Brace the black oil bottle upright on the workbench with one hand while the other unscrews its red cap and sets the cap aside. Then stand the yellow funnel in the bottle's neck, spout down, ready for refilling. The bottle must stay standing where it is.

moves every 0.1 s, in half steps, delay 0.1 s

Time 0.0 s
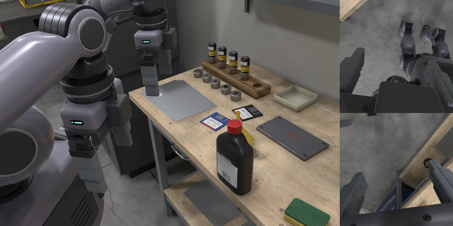C533 R469580341500600500524500597094e427549286 L485580406500600500475500403094e437555452

hold
R507508507503506498500 L511504502500494500500
R516522518511516495500 L525508506500486500500e524508504
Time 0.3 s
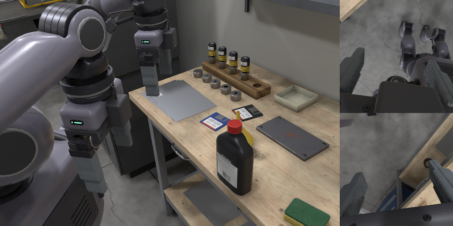C533 R469581341501600501525499597094e427549286 L485580406501600500477500403094e438555452

R532538532522528493500 L545514512500476500500e534510502
R548552546532538491500e519510474 L565522516500468500500e538508497
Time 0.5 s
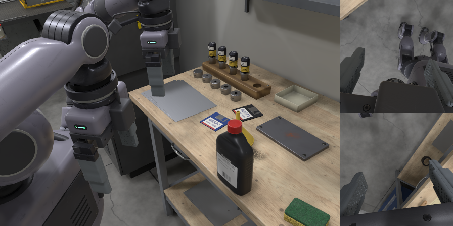C533 R472585345504600508535491593094e428549285 L490581408500600500485500401094e442557452

R558560554539544490500e527516468 L578530519500460500500e547510496
R562562560543548494500e524514475 L587536518500454500486e550510490
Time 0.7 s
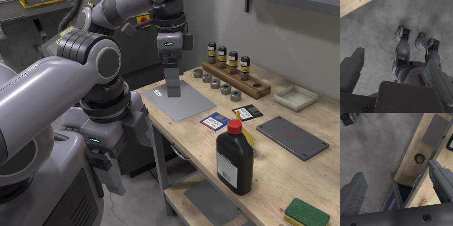C533 R479591351510597521549477584094e431551282 L498584410500600500500500400094e447557451

R567564564547550496500 L589542522500452500500
R568562563549550500500 L589544522500452500500
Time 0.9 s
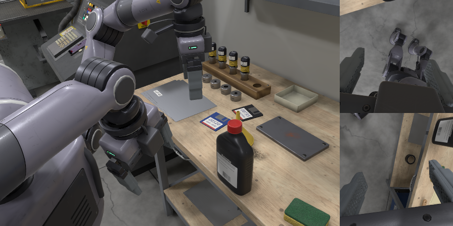C533 R486598358516592535563463568094e433552281 L508589412500600500518500402094e452558450

R567560562552548503500 L586550519500452500500e554518487
R567560562554546506500 L583556519502448499500e555526494
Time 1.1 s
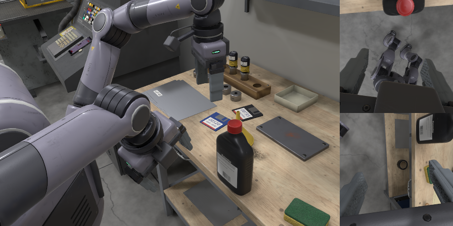C533 R493605365523584549574452548094e437554280 L518594414499600500536500407080e458560448

R566560563556542510500 L571560519502448499500e548530498
R563562562558540513500 L555560515499448498500e535524499
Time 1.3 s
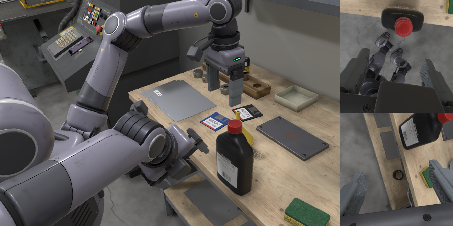C533 R500612371528574561582448525094e441558281 L526601416499600501554501416080e463563447

R562564558560538516500 L536554508499454498500e522516501
R560564557562534520500 L519542504500462500500e512512504
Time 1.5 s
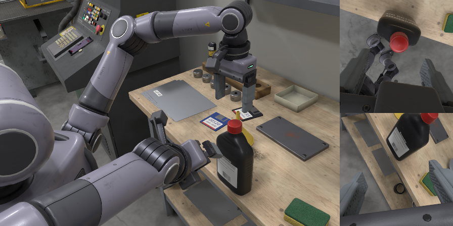C533 R506618378533561572587451502094e448563282 L530607417500600500568500427080e466565447

R554566556564528523500 L507526500500476500500e507510507
R549568554564524523500 L502510499e502506506
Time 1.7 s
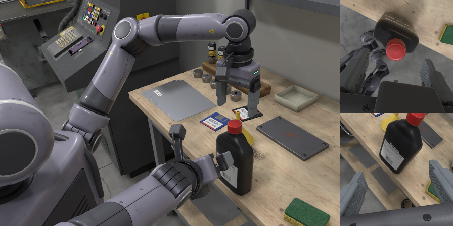C533 R512626384537546581590461482094e457574282 L531610417500600500575500434080e467566448

R541566550563520524500
R531562542557516523500
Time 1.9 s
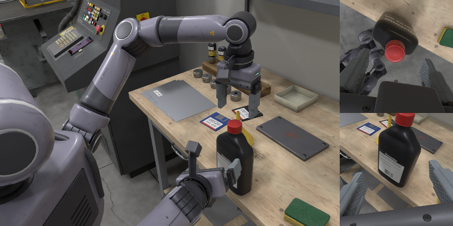C533 R517633390540530587591475467094e466592280 L531610417500600500576500435080e467566448

R525556532549512521500e535678495
R518544524538506516500e511656502
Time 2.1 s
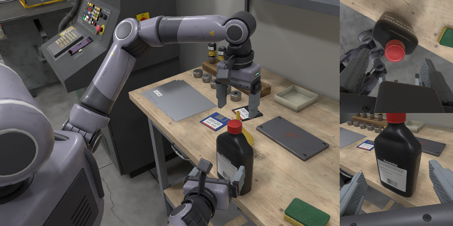C533 R519639393542517589591490459094e470611279 L531610417500600500576500434080e467566448

R510530515526502512500
R503516505513502506500
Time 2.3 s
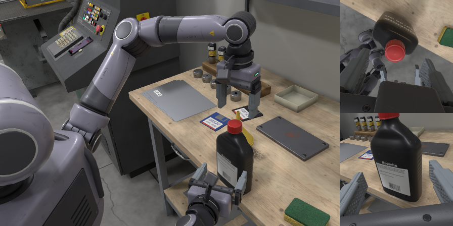C533 R521643395542510590591499458094e470624280 L531610417500600500576500434080e467566448

hold
hold
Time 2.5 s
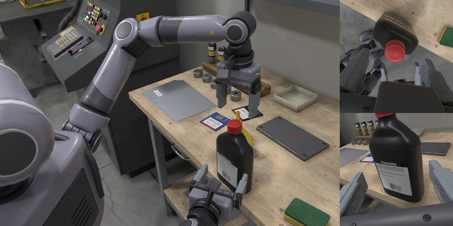C533 R521643395543509590590500457094e470626280 L531610417500600500575500434080e467566448

hold
L498514497502506499486
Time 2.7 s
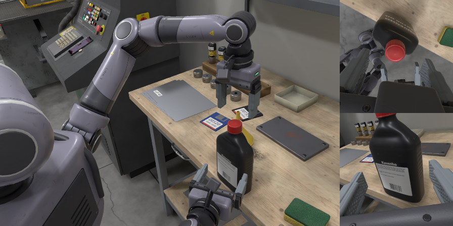C533 R521643395543509590590500457094e470626280 L531610417500600500575500434080e467566448

L494528494502512499474
L492544495500514500500
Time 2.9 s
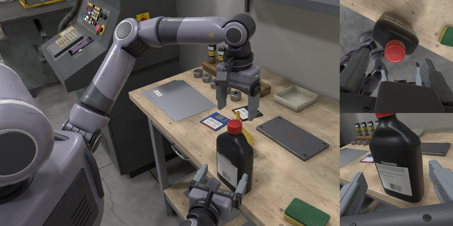C533 R521643395543509590590500457094e470626280 L530613416500600501572500431065e467567449

L496552498500514500500
L499548498
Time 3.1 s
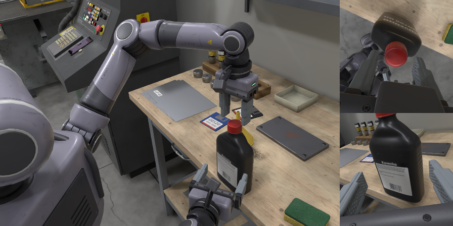C533 R521643395543509590590500457094e470626280 L530619416500600501569500427054e467569451

L499536498
L499520498
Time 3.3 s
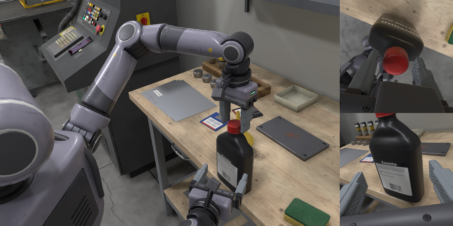C533 R521643395543509590590500457094e470626280 L530623416500600501568500427054e467570452

hold
hold
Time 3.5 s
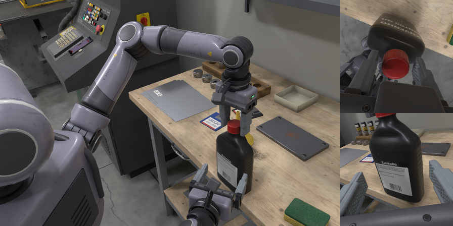C533 R521643395543509590590500457094e470626280 L530624416500600501568500427054e468570452

L498498501500500500460
L498500501500500500460
L500500500500500500460
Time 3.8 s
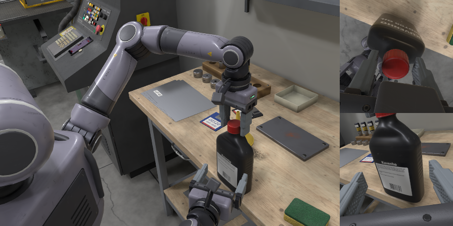C533 R521643395543509590590500457094e470626280 L530624416500600501568500427054e467570452

hold
L500500500500500500460
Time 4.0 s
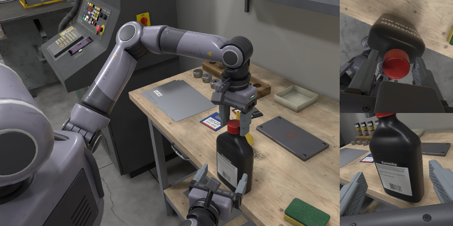C533 R521643395543509590590500457094e470626280 L530624416500600501568500427039e467570452

L500500500500500500490
L500500500500500500490
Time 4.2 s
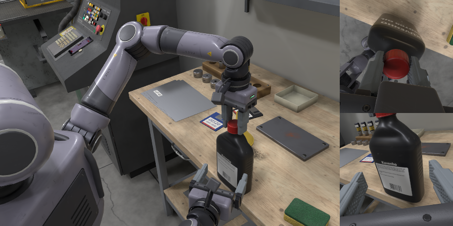C533 R521643395543509590590500457094e470626280 L530624416500600501568500427038e467570452

L500500500500500500490
hold
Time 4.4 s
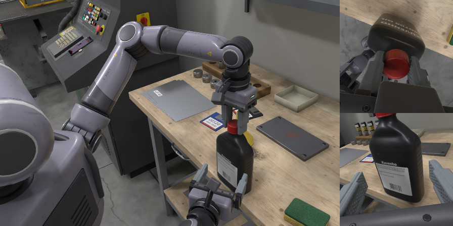C533 R521643395543509590590500457094e470626280 L530624416500600501568500427038e467570452

hold
hold
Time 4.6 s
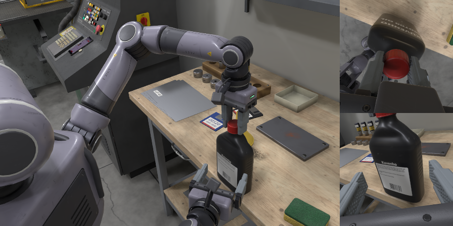C533 R521643395543509590590500457094e470626280 L530624416500600501568500427038e467570452

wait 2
L500500500500510500500
L500500500500522500500
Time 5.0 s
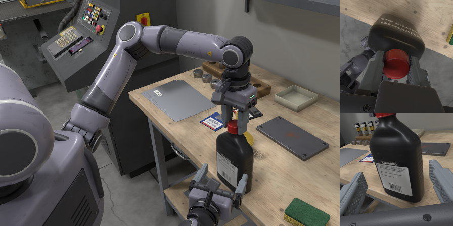C533 R521643395543509590590500457094e470626280 L530624416500600501566500425038e467570452

L500500500500534500500
L500500500500544500500
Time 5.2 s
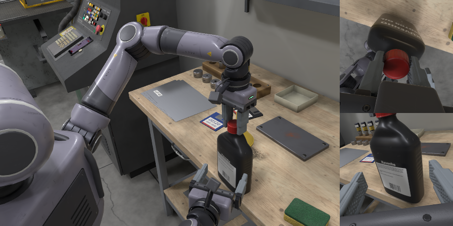C533 R521643395543509590590500457094e470626280 L530624416500600501557500418038e468571453

L500500500500550500500
L500500500500554500500
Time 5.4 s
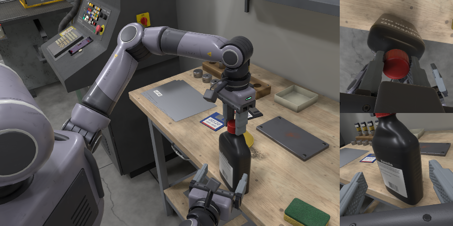C533 R521643395543509590590500457094e470626280 L530624416500600501540500408038e468572454

L500500500500556500500
L500500500500556500500
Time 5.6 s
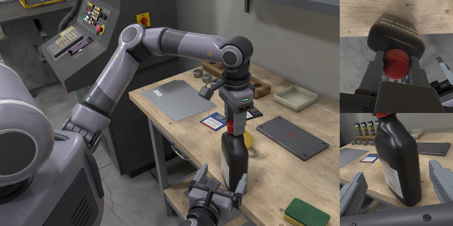C533 R521643395543509590590500457094e470626280 L530624416500600501520501402038e469573454

L500500500500552500500
L500500500500548500500
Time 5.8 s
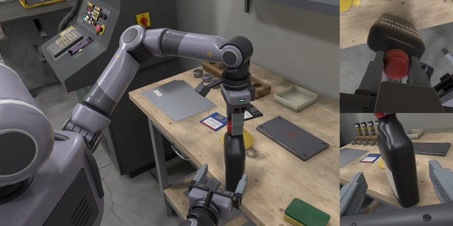C533 R521643395543509590590500457094e470626280 L530624416501600501500501400038e469574455

L500500500500538500500
L500500500500526500500
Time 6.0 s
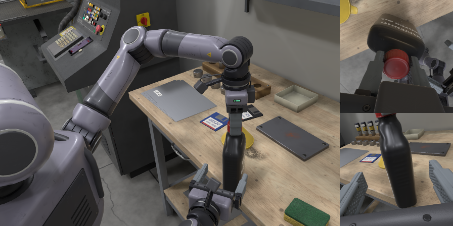C533 R521643395543509590590500457094e470626280 L530624416501600501485501401038e469574455

L500500500500514500500
hold
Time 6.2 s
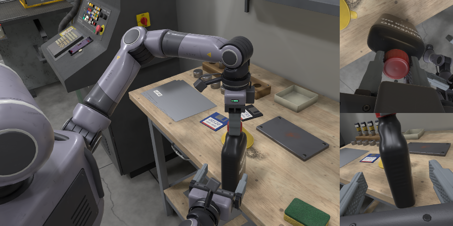C533 R521643395543509590590500457094e470626280 L530624416501600501479501402038e469575455

hold
R505498511
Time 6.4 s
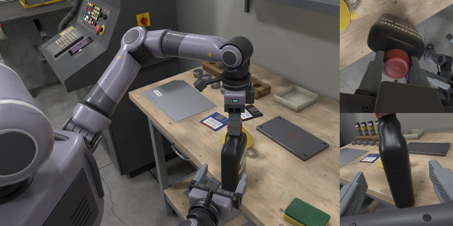C533 R521643395543509590590500457094e470626280 L530624416501600501479501402038e469575455

R508496523
R514496536
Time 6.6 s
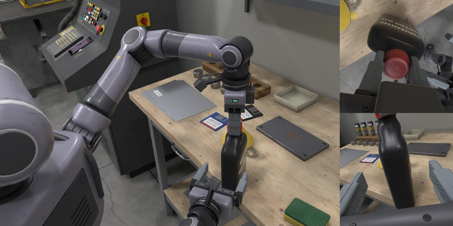C533 R521643397542509590590500457094e470626282 L530624416501600501479501402038e469575455

R519498545500498500500
R521500548
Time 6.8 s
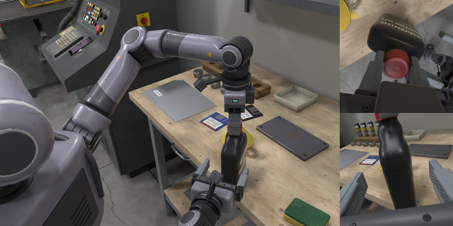C533 R523643402542509590591500458094e470628288 L530624416501600501479501402038e469575455

R521500544
R513502527
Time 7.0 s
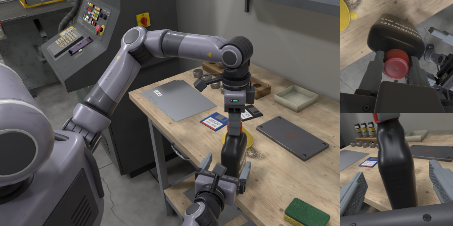C533 R526643407541509591591500458094e470630294 L530624416501600501479501402038e469575455

hold
R500500500
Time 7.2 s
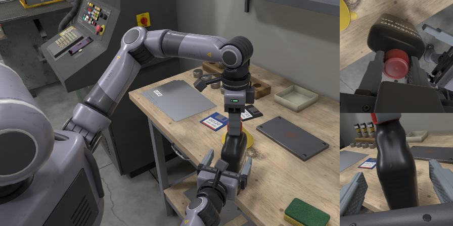C533 R526643409542509591591500458094e469630295 L530624416501600501479501402038e469575455

hold
R500500500500500500481
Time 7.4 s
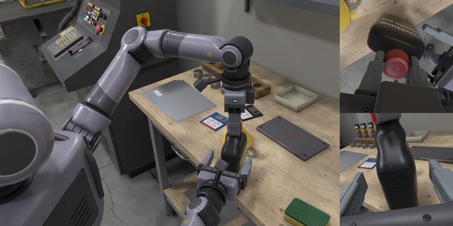C533 R526643409542509590591500458094e469630295 L530624416501600501479501402038e469575455

R504500507
R508502516
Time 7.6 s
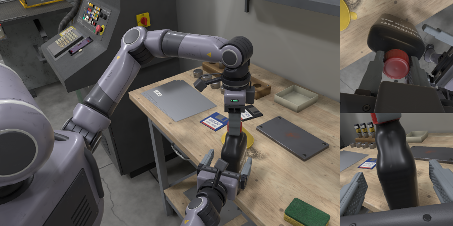C533 R527643409542509590591500458094e469630296 L530624416501600501479501402038e469575455

R506502517
hold
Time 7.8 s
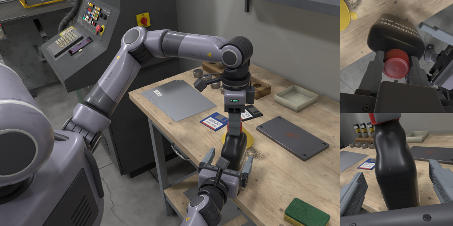C533 R527643411542509591591500458075e469631299 L530624416501600501479501402038e469575455

hold
R500500500500500500476
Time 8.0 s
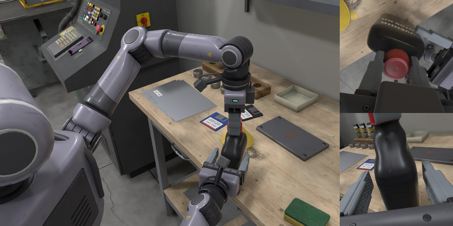C533 R527643411542509590591500458075e469632299 L530624416501600501479501402038e469575455

R500500500
hold
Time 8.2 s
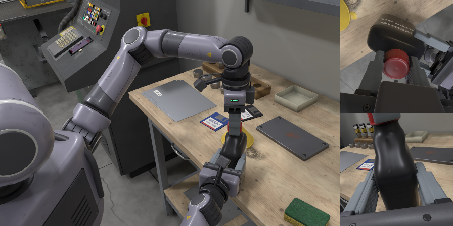C533 R528643411542509590591500458055e469632299 L530624416501600501479501402038e469575455

hold
R498500501500500500496
